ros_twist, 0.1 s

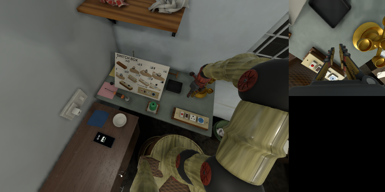R 503 -33 100, -1 -1 -100, 66 -75 1, 17. Base. Camera 37 207 852, 44 12 -89, 26 -97 0

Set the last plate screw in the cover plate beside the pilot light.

twist: {linear: {x: 0.150, y: 0.175, z: -0.032}, angular: {x: 0.02, y: -0.03, z: 0.28}}
gripper: {position: 0.017}
cmd_vel: {linear: {x: 0.000, y: 0.000}, angular: {z: 0.00}}
